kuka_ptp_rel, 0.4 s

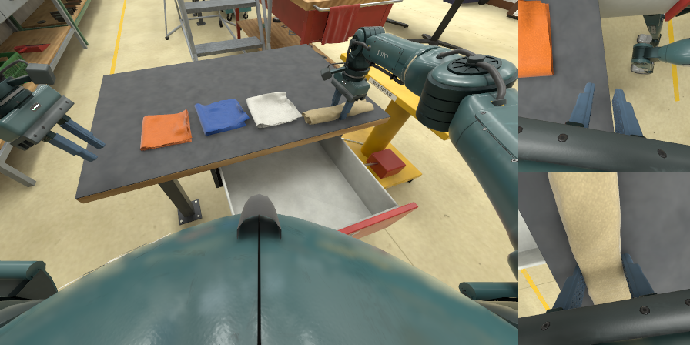R joints 88 15 -108 22 -73 80 -102, 654 -270 813, 1 1 -100, 95 32 2, 46. L joints 105 85 -102 107 -65 83 -69, 383 358 915, 0 -42 -91, -100 -1 0, 26. Torso joints 306. Base. Head 0 54. Camera 102 0 1224, 58 0 -81, 0 -100 0

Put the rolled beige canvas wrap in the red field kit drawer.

R: PTP_REL {A1 1.16, A2 1.68, A3 -0.15, A4 3.45, A5 -0.24, A6 0.04, A7 1.62}
R: GRIP(36.7)
L: PTP_REL {A1 0.03, A2 0.18, A3 0.03, A4 0.13, A5 -0.01, A6 0.02, A7 -0.04}
